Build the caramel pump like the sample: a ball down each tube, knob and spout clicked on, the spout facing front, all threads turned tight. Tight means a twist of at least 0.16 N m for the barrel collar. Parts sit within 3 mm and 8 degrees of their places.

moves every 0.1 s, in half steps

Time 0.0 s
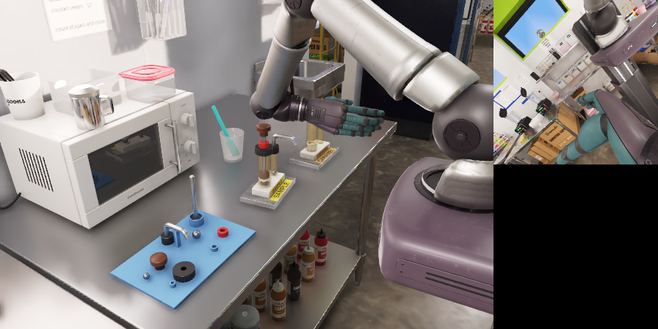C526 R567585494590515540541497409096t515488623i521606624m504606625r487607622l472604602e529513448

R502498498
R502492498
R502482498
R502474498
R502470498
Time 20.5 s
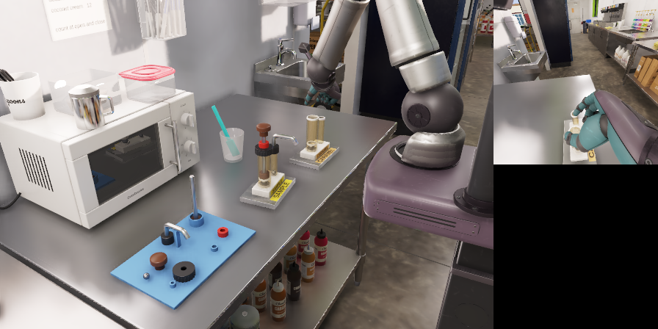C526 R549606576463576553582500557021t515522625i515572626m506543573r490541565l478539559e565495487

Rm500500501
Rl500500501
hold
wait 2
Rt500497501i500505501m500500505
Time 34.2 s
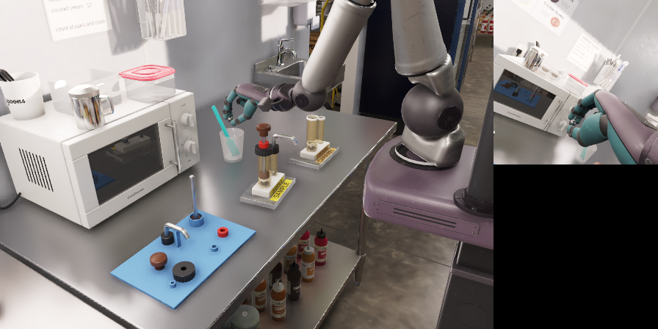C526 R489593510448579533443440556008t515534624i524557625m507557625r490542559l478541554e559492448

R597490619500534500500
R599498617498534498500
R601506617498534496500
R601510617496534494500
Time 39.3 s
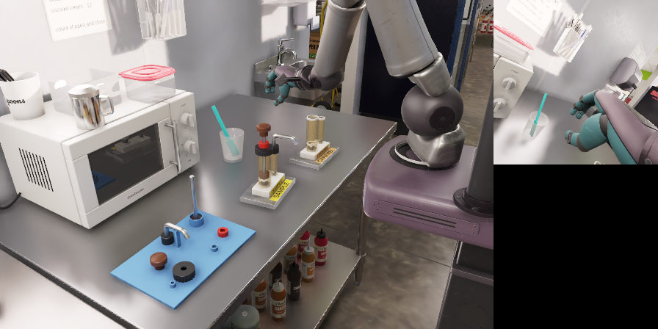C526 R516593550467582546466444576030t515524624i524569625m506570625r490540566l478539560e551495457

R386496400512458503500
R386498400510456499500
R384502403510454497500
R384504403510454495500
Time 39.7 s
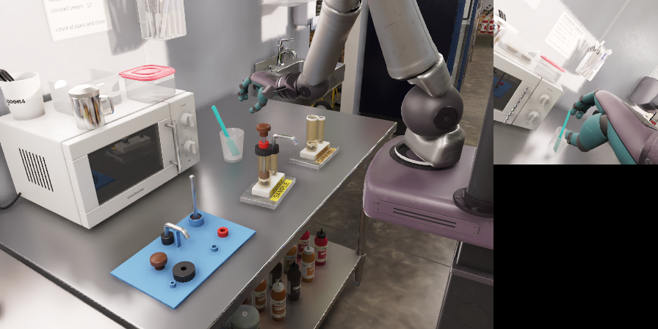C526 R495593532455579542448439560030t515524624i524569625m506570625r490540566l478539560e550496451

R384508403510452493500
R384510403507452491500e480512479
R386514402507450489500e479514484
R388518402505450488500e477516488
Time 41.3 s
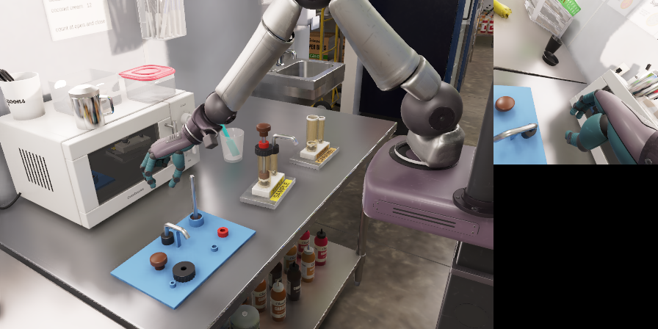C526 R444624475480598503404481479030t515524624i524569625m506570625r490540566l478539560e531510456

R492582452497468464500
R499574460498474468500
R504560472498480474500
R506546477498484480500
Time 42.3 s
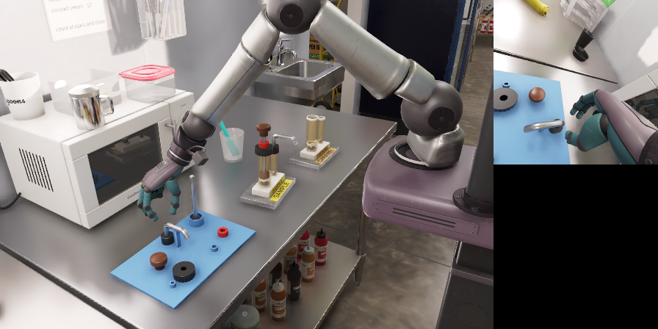C526 R444639468500600500407500463030t515524624i524569625m506570625r490540566l478539560e522520457

hold
hold
R504498502
R504498504
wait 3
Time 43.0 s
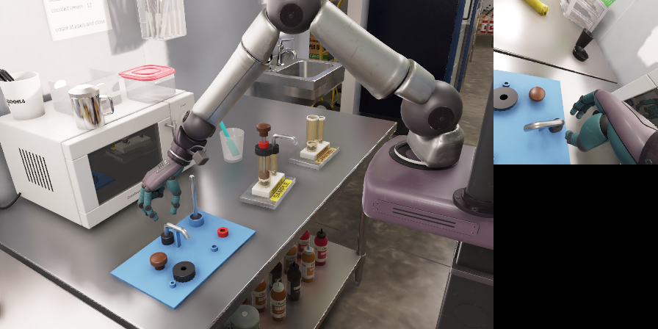C526 R444639468500600500407500463030t515524624i524569625m506570625r490540566l478539560e522520458

hold
R506514494
R509532489
R511546485
R509550487
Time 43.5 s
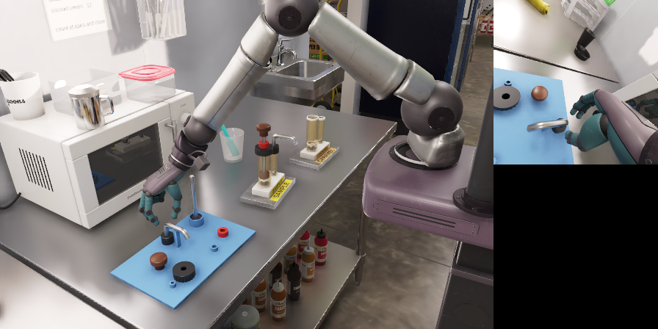C526 R445642467500600500407500463030t515524624i524569625m506570625r490540566l478539560e521522458

R507546491
R506538496500500500500
R504526500
hold
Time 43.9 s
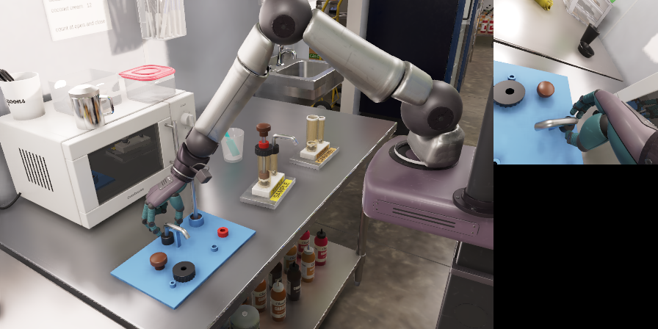C526 R446649466500600500407500463030t515524624i524569625m506570625r490540566l478539560e518526459

hold
hold
hold
Rt500505500i500495500m500495500
hold
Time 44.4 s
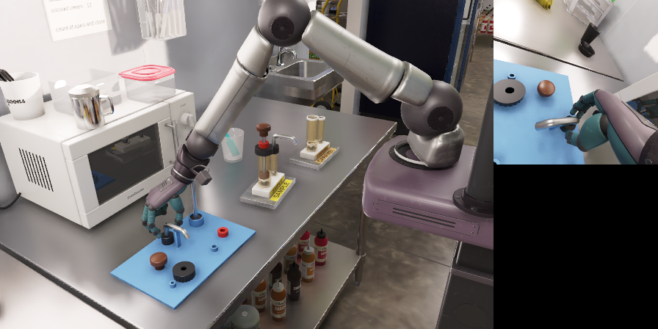C526 R446650466500600500407500463030t515524624i524569625m506570625r490540566l478539560e518526460

R504498500t500505500i500495500m500495500
Rt500505500i500495500m500495500
Rt500504500i500495500m500495500
Rt500505500i500495500m500495500
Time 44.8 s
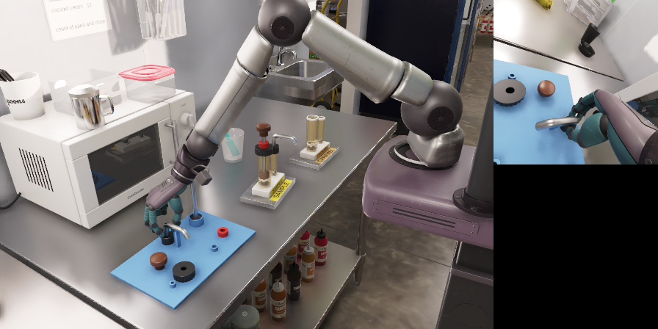C526 R446650466500600500407500463017t515531625i524562625m506563625r490540566l478539560e518526460

Rt500505500i500495500m500495500
Rt500505500i500495500m500495500
Rt500505500i500494500m500495500
Rt500500499i499499500m500495500
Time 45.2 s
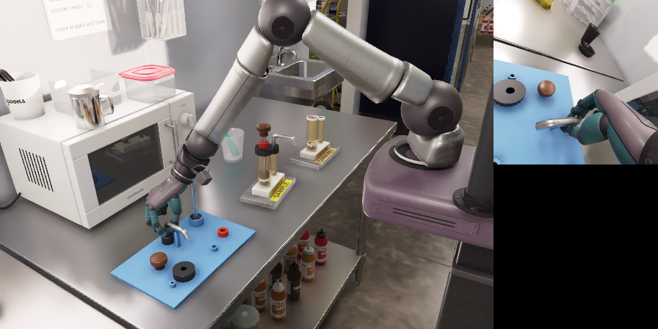C526 R446650465500600500407500463006t515535625i525557626m506557626r490540566l478539560e518526460

Rt500505498i499497499m500498499
Rt501512496i498494497m500496497r500500497l501501498
Rt502517494i498492496m500495496
Rt501513496i499493497m500495497r500500497l501501497
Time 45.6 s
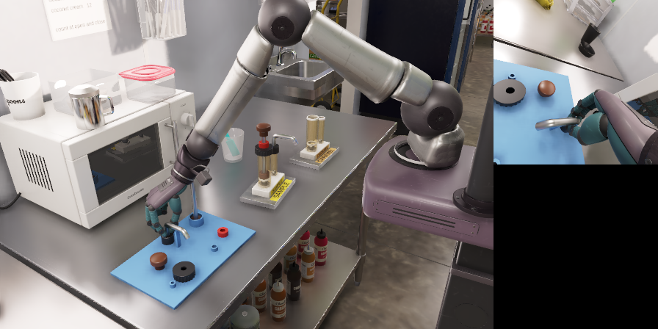C526 R446650465500600500407500463005t515536624i524556626m506556625r490541565l479539559e518526460

R502496500r500500497l501500497
R502488500r500500497
R502476500i498493498r500500497l500500498
R502458500r500500497l500500498
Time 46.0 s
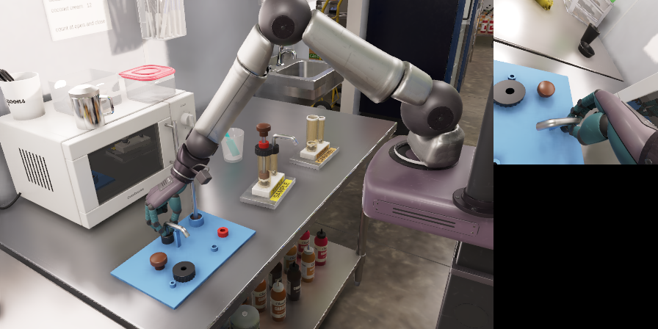C526 R446649465500600500407500463004t515537624i525556625m506556625r490540561l479540555e518526459

R502444500
R504442502r500501497l500501498
R504450502
R504466502
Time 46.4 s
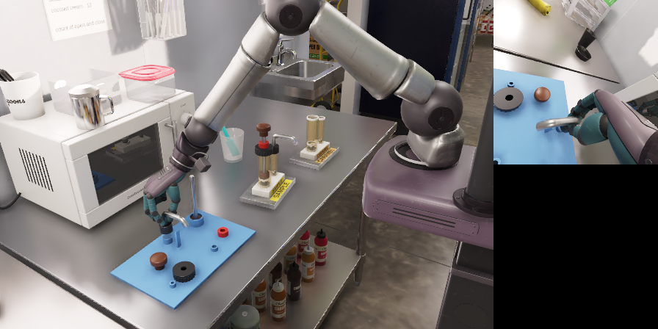C526 R446641465500600500407500463004t515537624i524556626m506556625r490541558l478541553e522521457

Rr500501498l500501498
hold
hold
Rt502511496r500502499
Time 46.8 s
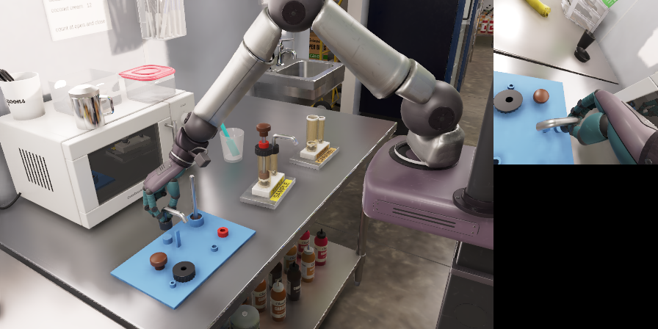C526 R446639466500600500407500463004t515537624i524556626m506556625r490542556l478542551e523519457

hold
R502494502
R501478512
R502456524
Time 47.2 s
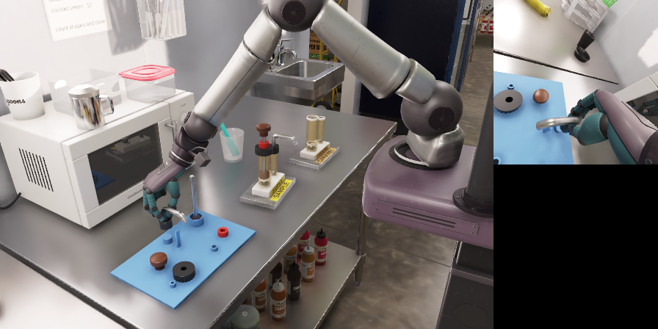C526 R446638466500600500407500463004t515537624i524556626m506556625r490543556l478542551e523519457

R505426544
R509402562
R518386577
R525382586t502512496i498492497m499494497
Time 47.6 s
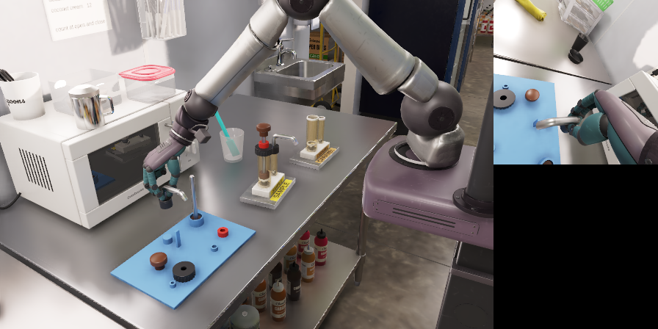C526 R446625474500600500407500463004t515537624i524556626m506556625r490543556l478542551e528513457

R535384594
R544390597t502513496
R554398602i498491497
R564408605
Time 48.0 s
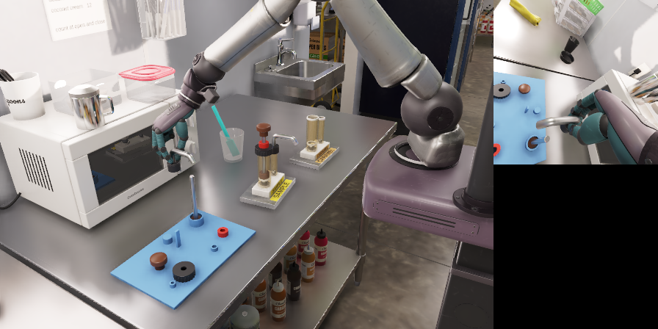C526 R452608488500600500407500463003t515537624i524556626m505555624r490543556l478542551e535506460

R577420608t502514496
R585430610m500494497e545470543
R593444611t502514495i497490496
R599454611
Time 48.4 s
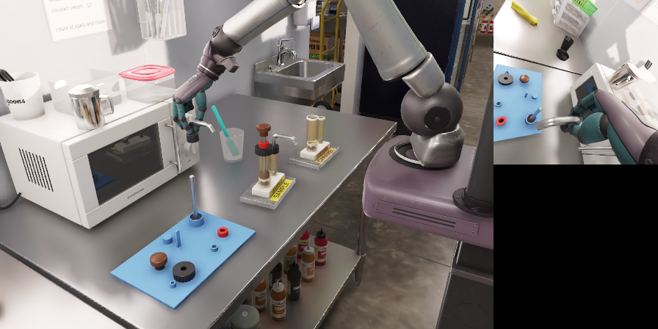C526 R463596505500600500407500463003t515538624i525557626m505555624r490543556l478542551e543501466

R605466608
R610474606t502514495i497489496
R614484606t502515494
R616492603
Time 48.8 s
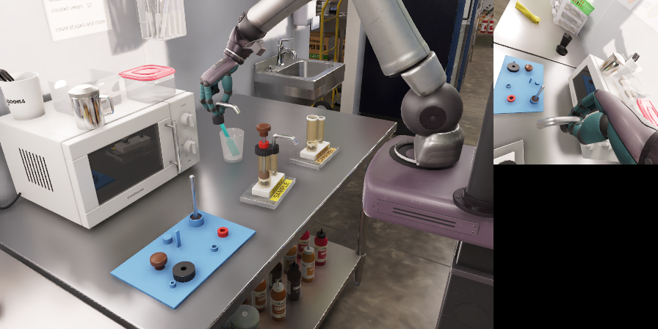C526 R477592520500600500407500463003t515538624i524557626m505555624r490543556l478542551e548498472

R616498601
R618502599
R620506599
R620508599
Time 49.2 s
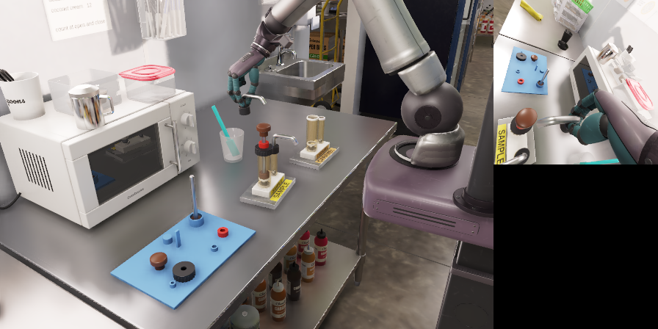C526 R497592538500600500407500463003t515538624i524557626m505555624r490543556l478542551e550499480

R620510599
R618510597
R618512597
R618514597t501514495i498488495
